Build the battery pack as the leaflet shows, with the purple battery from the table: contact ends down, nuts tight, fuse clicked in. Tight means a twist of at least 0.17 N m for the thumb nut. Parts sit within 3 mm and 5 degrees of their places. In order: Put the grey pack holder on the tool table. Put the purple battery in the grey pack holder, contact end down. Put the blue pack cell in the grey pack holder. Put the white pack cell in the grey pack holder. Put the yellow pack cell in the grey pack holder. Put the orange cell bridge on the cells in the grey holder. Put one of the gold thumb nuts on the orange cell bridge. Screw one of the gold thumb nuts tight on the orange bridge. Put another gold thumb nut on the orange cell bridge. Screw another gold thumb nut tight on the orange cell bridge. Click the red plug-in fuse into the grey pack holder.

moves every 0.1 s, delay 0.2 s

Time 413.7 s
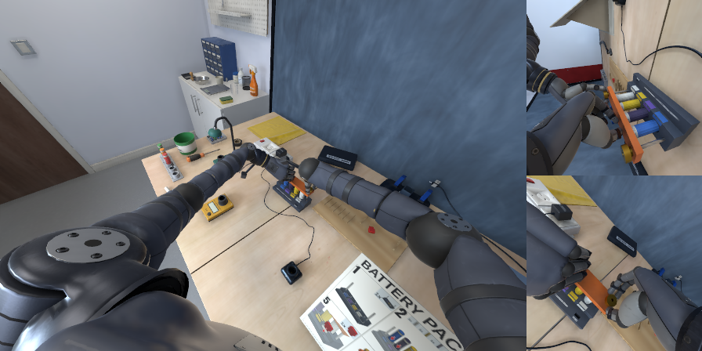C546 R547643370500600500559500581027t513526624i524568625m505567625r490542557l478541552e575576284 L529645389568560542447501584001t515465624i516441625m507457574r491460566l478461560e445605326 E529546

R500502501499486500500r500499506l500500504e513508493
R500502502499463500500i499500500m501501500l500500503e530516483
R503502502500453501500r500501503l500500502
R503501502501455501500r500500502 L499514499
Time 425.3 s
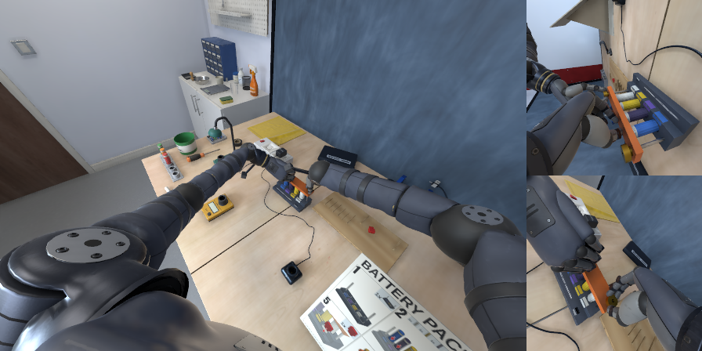C546 R547644370500600500538500593013t511532624i524559625m507563626r489543556l478542550e580571283 L529646389568559542447501585002t515466624i516441625m507457574r491460566l478461560e446605326 E529546

hold
R502501501500501500500
hold
Lt504500500
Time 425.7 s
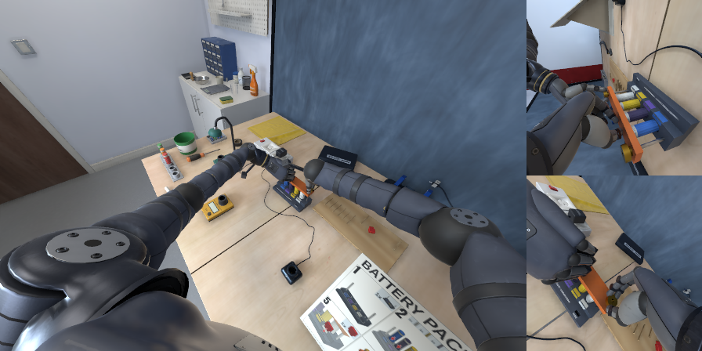C546 R547643370500600500547500588014t513532624i524560626m507562626r489543556l478542550e579572283 L529645389568559542447501585002t515466624i516441625m507457574r491460566l478461560e446605326 E529546

Rt512532486i496481492
hold
Lt504499500
hold
Rt512532486i494480492
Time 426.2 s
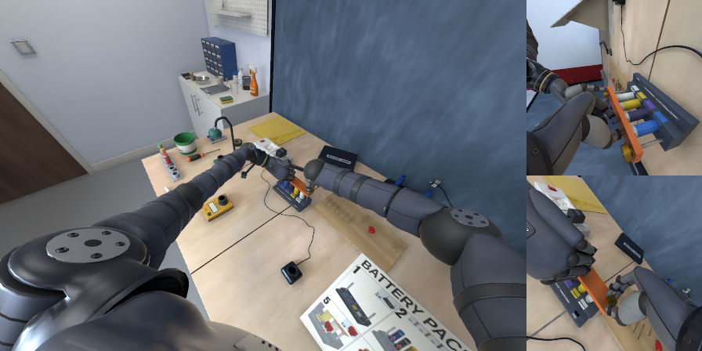C546 R547643370500600500547500588014t514532624i526560626m507562625r489543556l478542550e579572283 L529645389568559542447501585002t515466624i516441625m507457574r491460566l478461560e446605326 E529546

Rt507518494i496489496m499491496
Rt501502500i501498500m500499500
Rt500499500i502500500m500501500 Lt504499501
R501502502t500498500i501502500m501503500
Rt500497499i500503499m500504499
